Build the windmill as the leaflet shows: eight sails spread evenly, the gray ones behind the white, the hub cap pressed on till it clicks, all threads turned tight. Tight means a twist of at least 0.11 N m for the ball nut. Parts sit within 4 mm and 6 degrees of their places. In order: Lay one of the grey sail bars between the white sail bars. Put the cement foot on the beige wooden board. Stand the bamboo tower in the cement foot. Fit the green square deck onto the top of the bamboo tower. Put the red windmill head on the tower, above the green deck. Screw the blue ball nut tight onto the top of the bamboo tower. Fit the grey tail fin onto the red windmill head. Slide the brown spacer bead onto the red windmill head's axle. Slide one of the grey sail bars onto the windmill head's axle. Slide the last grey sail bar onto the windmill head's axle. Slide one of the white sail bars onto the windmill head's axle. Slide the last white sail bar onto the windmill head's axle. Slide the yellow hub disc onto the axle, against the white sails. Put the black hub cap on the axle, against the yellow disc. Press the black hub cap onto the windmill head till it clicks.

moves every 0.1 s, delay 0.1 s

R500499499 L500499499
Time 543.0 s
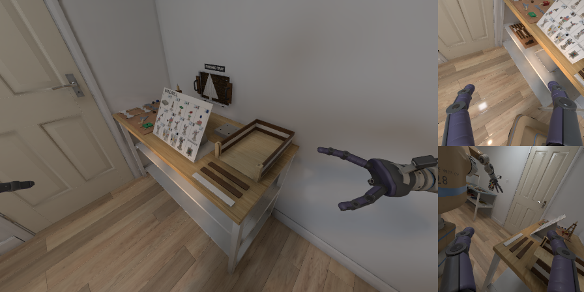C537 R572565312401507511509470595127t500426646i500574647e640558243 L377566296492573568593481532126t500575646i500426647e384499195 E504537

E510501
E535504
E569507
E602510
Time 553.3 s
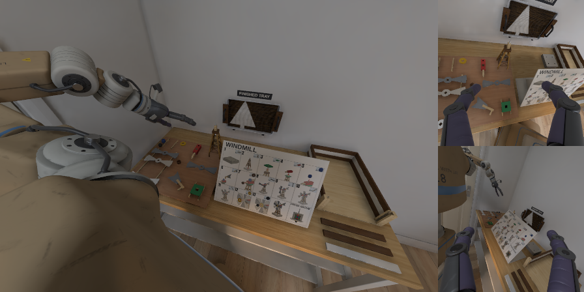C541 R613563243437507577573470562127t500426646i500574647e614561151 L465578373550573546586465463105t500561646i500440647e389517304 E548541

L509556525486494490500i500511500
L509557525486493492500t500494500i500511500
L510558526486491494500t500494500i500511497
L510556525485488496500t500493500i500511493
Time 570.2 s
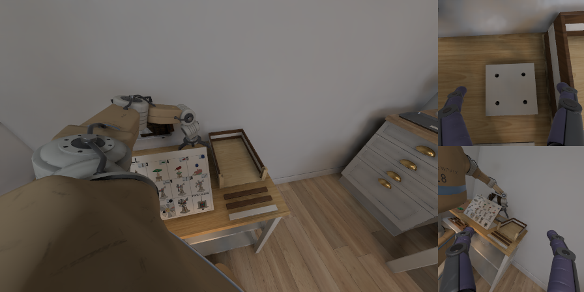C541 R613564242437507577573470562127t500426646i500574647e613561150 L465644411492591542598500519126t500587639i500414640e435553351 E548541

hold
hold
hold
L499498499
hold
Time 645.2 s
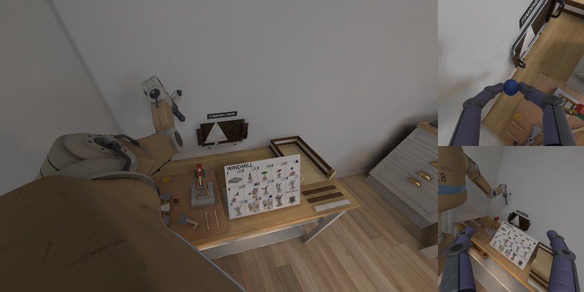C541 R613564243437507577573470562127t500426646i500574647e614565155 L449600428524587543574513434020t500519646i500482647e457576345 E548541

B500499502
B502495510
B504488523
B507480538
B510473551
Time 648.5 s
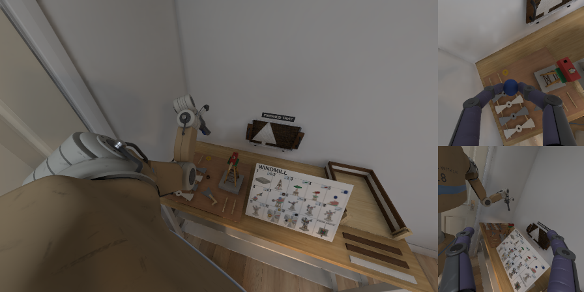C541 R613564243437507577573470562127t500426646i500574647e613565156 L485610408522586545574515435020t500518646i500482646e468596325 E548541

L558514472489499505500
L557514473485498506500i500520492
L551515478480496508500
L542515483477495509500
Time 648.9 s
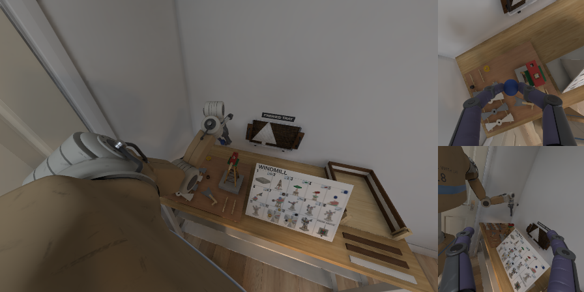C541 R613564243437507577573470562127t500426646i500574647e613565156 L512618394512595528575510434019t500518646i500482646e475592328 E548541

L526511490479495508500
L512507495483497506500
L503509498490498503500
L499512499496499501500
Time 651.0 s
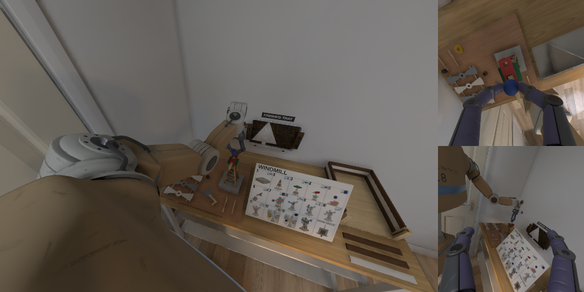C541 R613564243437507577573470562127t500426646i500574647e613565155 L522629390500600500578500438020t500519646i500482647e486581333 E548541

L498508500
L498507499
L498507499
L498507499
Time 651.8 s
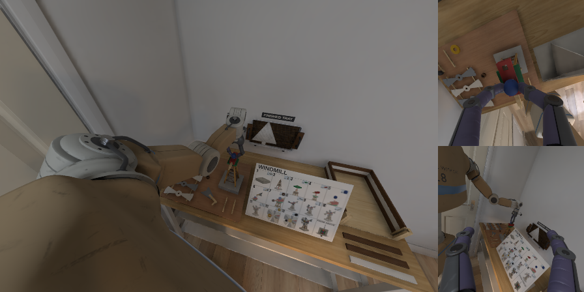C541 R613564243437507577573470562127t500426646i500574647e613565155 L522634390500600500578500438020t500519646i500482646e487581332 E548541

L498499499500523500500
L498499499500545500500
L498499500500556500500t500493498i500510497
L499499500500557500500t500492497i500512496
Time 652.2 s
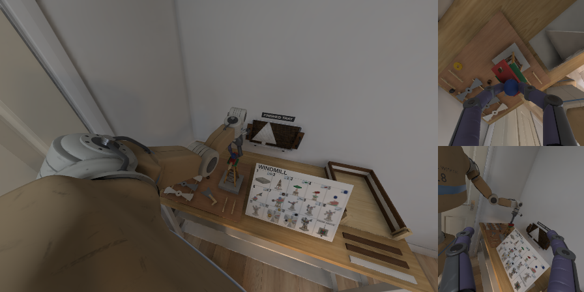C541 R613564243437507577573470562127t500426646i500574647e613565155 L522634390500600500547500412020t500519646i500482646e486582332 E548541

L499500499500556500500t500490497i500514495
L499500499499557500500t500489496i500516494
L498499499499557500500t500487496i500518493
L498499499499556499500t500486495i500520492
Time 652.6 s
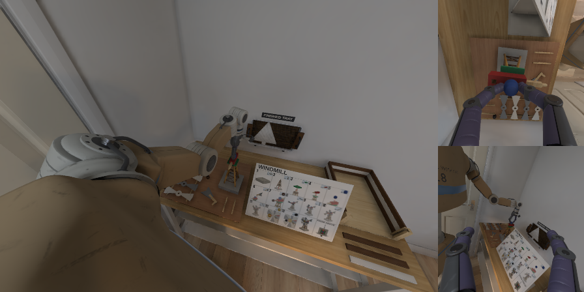C541 R613564243437507577573470562127t500426646i500574647e613565156 L522634390499600500467500406019t500518645i500483646e485582333 E548541

L498499499500556499500
L498499499500555500500
L498499499500556500500
L498499499499556500500
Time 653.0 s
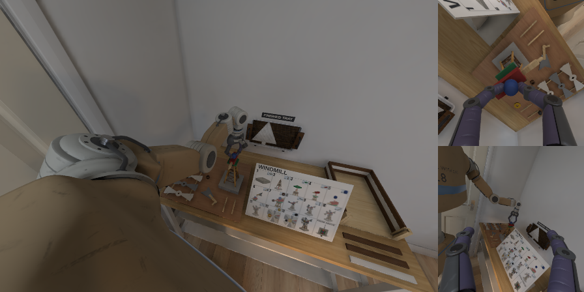C541 R613564243437507577573470562127t500426646i500574647e613565155 L522634390500600500405500468019t500518646i500483646e485580335 E548541

L498499499500556500500e497482515
L498499499500557500500
L498499498499556500500
L498499498499556500500
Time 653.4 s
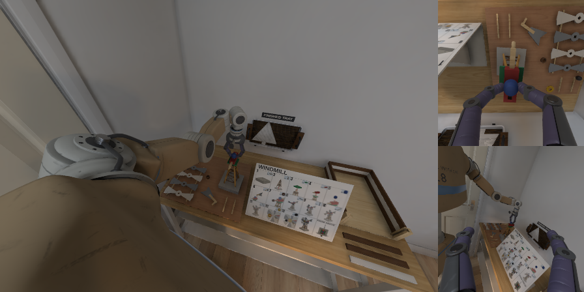C541 R613564243437507577573470562127t500426646i500574647e613565155 L522634390500600500412500548019t500518646i500483646e483573340 E548541

L497499499500556500500
L497499499500556500500
L497499499500557500500
L498499499500556500500
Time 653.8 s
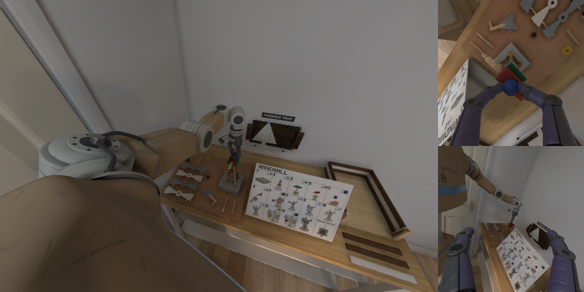C541 R613564243437507577573470562127t500426646i500574647e613565155 L521634390500600500474500597019t500518646i500483646e482566345 E548541

L498499499500556500500e502491503
L498499499500557500500
L498499499500556500500
L498499499500557500500
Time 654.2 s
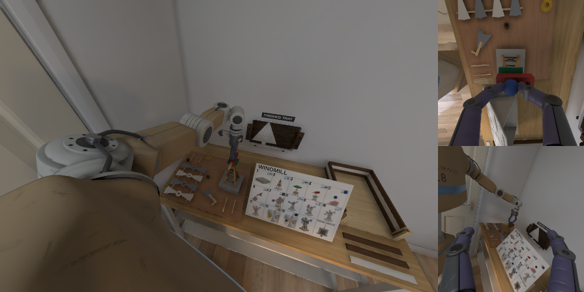C541 R613564243437507577573470562127t500426646i500574647e613565155 L521635390500600500552500585019t500518646i500483646e482562346 E548541

L498499499500558500500
L498499499500554500500
L498499499500533500500
L498499499500514500500
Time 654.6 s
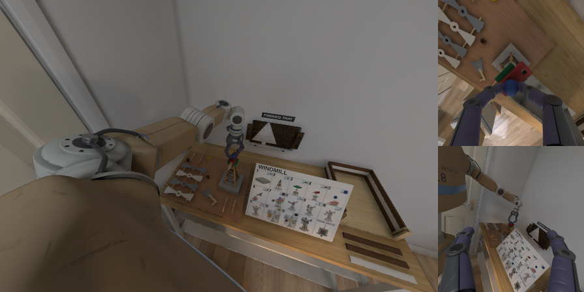C541 R613564243437507577573470562127t500426646i500574647e613565155 L521635390500600500594500535019t500518646i500483646e483559347 E548541

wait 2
Lt500490496i500515494
Lt500497499i500505499
Lt500501500i500499500
Lt500503500i500497500
Lt500505500i500495500
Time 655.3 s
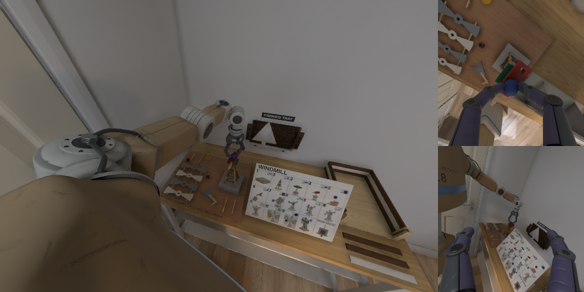C541 R613564243437507577573470562127t500426646i500574647e613565155 L521635390500600500595500530023t500520646i500480647e483559347 E548541

Lt500509500i500492500
Lt500506500
Li500496500
hold
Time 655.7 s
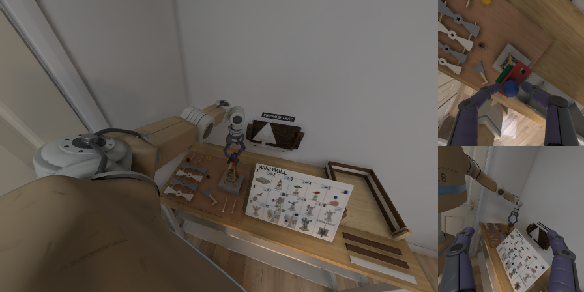C541 R613564243437507577573470562127t500426646i500574647e613565155 L521635390500600500595500530037t500527646i500473647e483559347 E548541

hold
L499498499500496500500
L499498499500478500500
L499498498501458500500e500507498
L498499498501448500500
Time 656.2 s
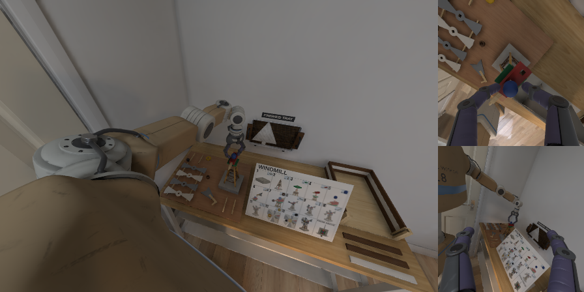C541 R613564243437507577573470562127t500426646i500574647e613565155 L521635390500600500587500549037t500527646i500473647e483560346 E548541

L498499498500446499500
L498498498500446499500
L498498498500445500500
L499499498500445500500e501511495
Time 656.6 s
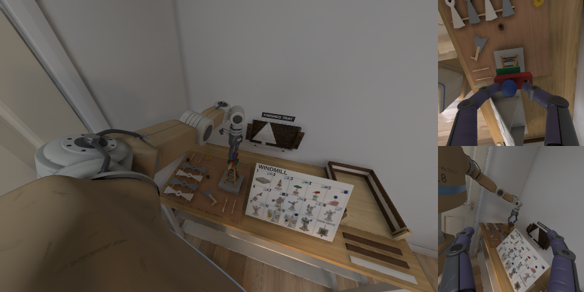C541 R613564243437507577573470562127t500426646i500574647e613565155 L521634390500600500529500596037t500527646i500473647e482562346 E548541

L499498498500445500500
L498499497500445500500
L498498498500446500500
L498499498500445500500
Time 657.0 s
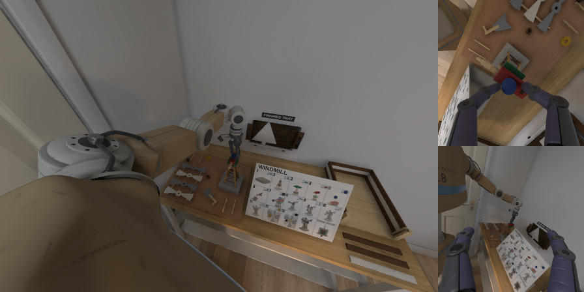C541 R613564243437507577573470562127t500426646i500574647e613565155 L522634390500600500461500592037t500527646i500473647e482566344 E548541

L498498498500446500500
L498498498501446500500
L498498498501445500500
L498499498500445500500
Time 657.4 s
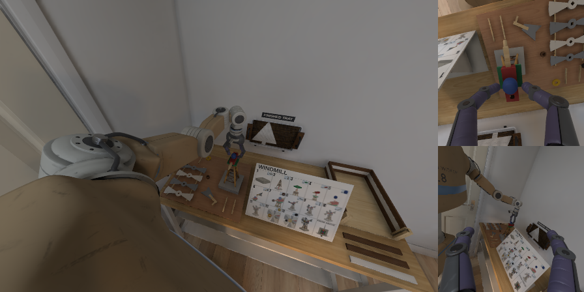C541 R613564243437507577573470562127t500426646i500574647e613565155 L521634390500600500404500528037t500527646i500473647e483574339 E548541

L499499498500446500500
L499499498501446500500
L499498499501445500500
L498498499500446500500
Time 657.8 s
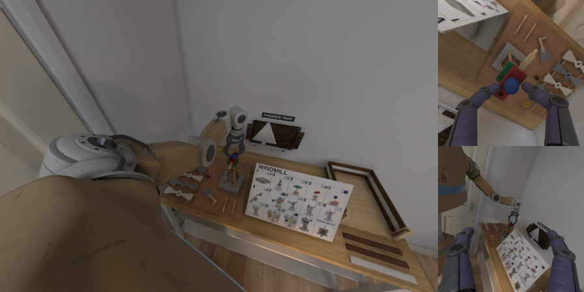C541 R613564243437507577573470562127t500426646i500574647e613565155 L521635390500600500413500451037t500527646i500473647e485579335 E548541

L498498499500447500500
L499499499501446500500
L499499499501445500500
L498499499501446500500
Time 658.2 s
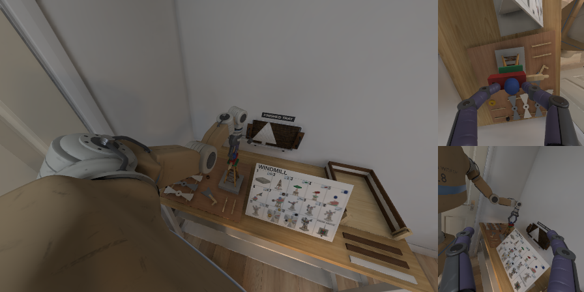C541 R613564243437507577573470562127t500426646i500574647e613565155 L522634390500600500473500404037t500527646i500473647e485582333 E548541

L498498499500446500500
L499499499500446500500
L499499500501447500500
L499499500501445500500
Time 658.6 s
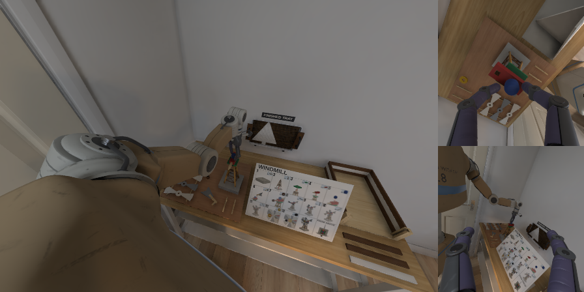C541 R613564243437507577573470562127t500426646i500574647e613565155 L521635390500600499549500413037t500527646i500473647e486582332 E548541

L498498499500446500500
L498498499500446500500
L498499499500446500500
L499499499500447500500
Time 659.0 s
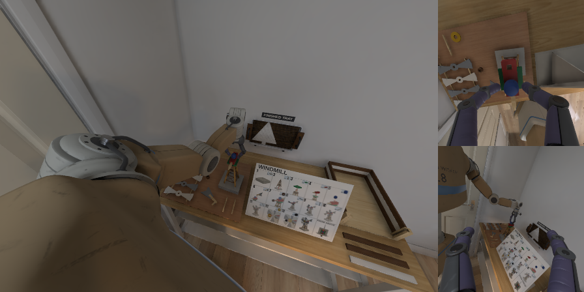C541 R613564243437507577573470562127t500426646i500574647e613565155 L521634390500600500596500473037t500527646i500473647e488580333 E548541

L499498499500449500500
L498498499500467501500
hold
hold
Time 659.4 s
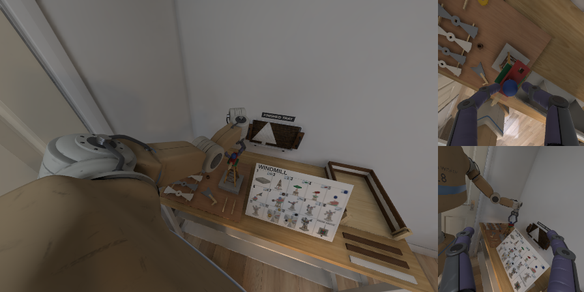C541 R613564243437507577573470562127t500426646i500574647e613565155 L521634390500600500595500530037t500527646i500473647e490577333 E548541

hold
L498499498t500489500i500512500
L498499497
L498499497t500498500i500502500
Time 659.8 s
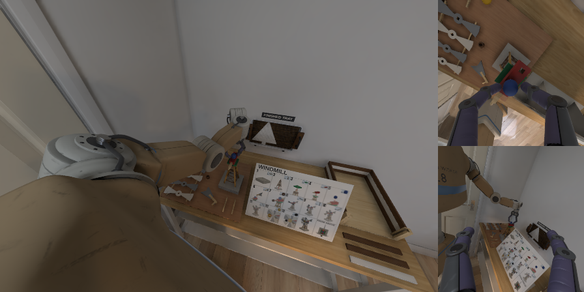C541 R613564243437507577573470562127t500426646i500574647e613565155 L521635390500600500595500530023t500520646i500480647e490577333 E548541

L498499498t500495498i500509497
Lt500489495i500518492
Lt500481492i500528487
Lt500479491i500530485
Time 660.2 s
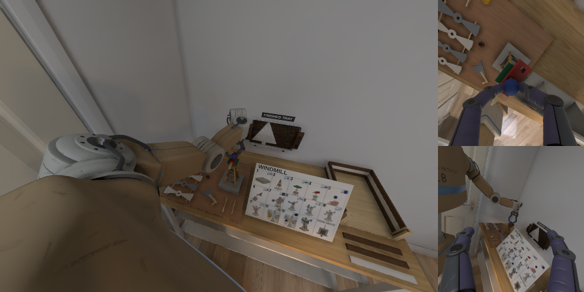C541 R613564243437507577573470562127t500426646i500574647e613565155 L521635390500600500595501530019t500519645i500483646e490577333 E548541

Li500529486
hold
Lt500481492
L498498499501503499500i500528487
L498498499500521499500
L498498499500541500500
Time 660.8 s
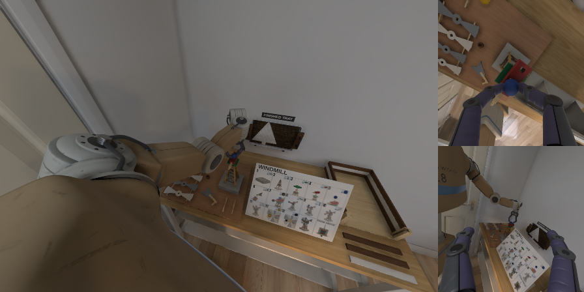C541 R613564243437507577573470562127t500426646i500574647e613565155 L521635389500600500598500519018t500518645i500483646e489579333 E548541

L498498499500553500500
L498499499500555500500
L498499500500553500500
L498499499500554499500t500482493i500527488
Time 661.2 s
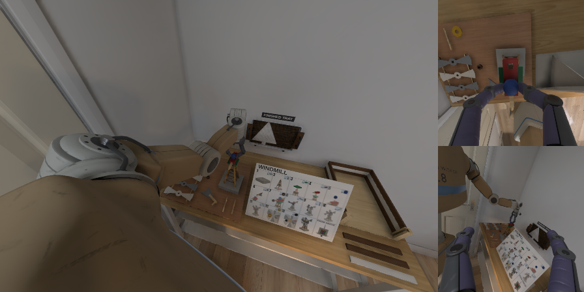C541 R613564243437507577573470562127t500426646i500574647e613565155 L521635389499600500583501445018t500518645i500483646e487581332 E548541

L498498499500554499500
L499498499500554500500
L499499499500554500500
L498499500499554500500t500483493i500525488
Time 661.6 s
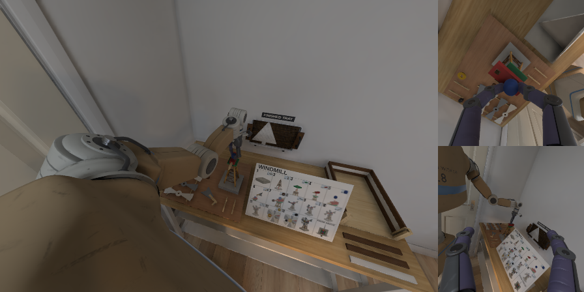C541 R613564243437507577573470562127t500426646i500574647e613565155 L522635389500600501520501402018t500518645i500483646e485583331 E548541

L498499500499554500500t500484493i500525489
L498499499500553500500i500524489
L498499499500554499500t500485494
L498499499499555500500
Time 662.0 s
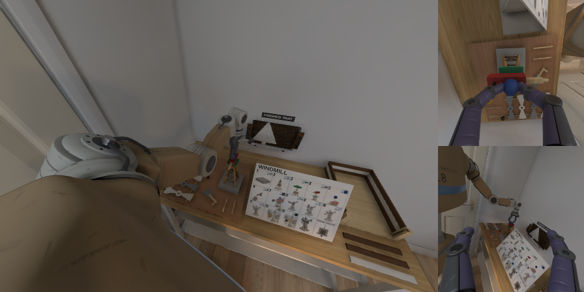C541 R613564243437507577573470562127t500426646i500574647e613565155 L521635390500600501446501416018t500518645i500483646e485583332 E548541

L499499499499555500500
L499499499499554500500
L498499499500555500500i500523490e498485512
L498499499500553500500
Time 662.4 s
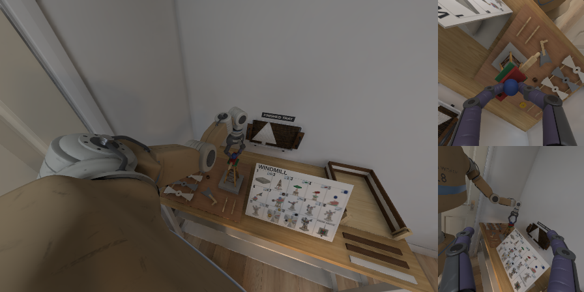C541 R613564243437507577573470562127t500426646i500574647e613565155 L521635390500600500402500481018t500518645i500483646e484579336 E548541

L498499499499553500500
L498499499499554500500
L498499499500555500500
L498499498500554500500
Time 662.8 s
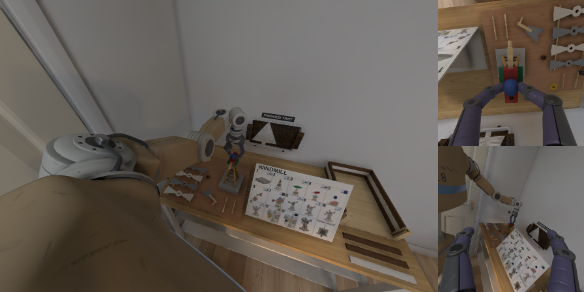C541 R613564243437507577573470562127t500426646i500574647e613565155 L522635390500600500416500555018t500518645i500483646e483572341 E548541

L498499498499555500500
L498499499499553500500
L498499499500555500500
L498499498500555500500
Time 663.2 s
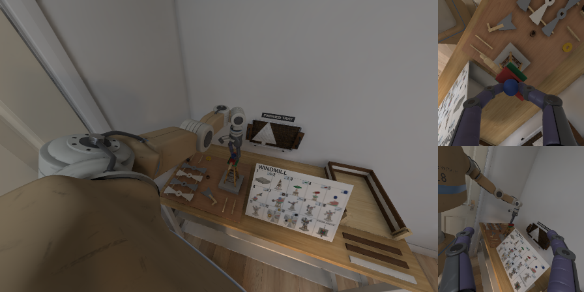C541 R613564243437507577573470562127t500426646i500574647e613565155 L522635390500600500480500598018t500518645i500483646e482565345 E548541

L498499498500555500500e502492503
L498499499500553500500
L498499499500554500500
L498499499500554500500
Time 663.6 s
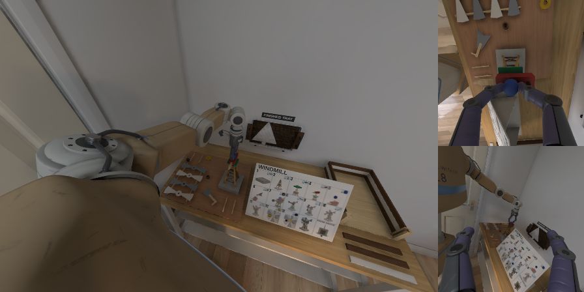C541 R613564243437507577573470562127t500426646i500574647e613565155 L522635390500600500555500583018t500518645i500483646e483562346 E548541

L498499499500554500500
L498499499500552500500
L498499499500534500500
hold
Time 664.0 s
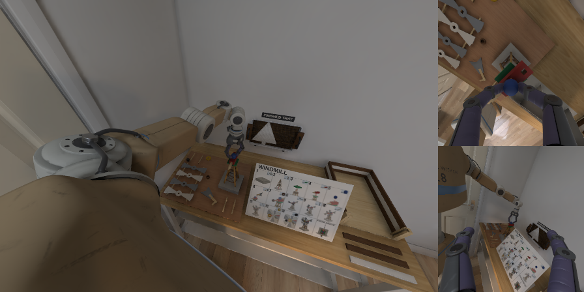C541 R613564243437507577573470562127t500426646i500574647e613565155 L521635390499600500595500532018t500518645i500483646e483559347 E548541

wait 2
Lt500492497i500512496
Lt500500499i500501500
Lt500502500i500498500
Lt500504500i500496500
Lt500508501i500492500
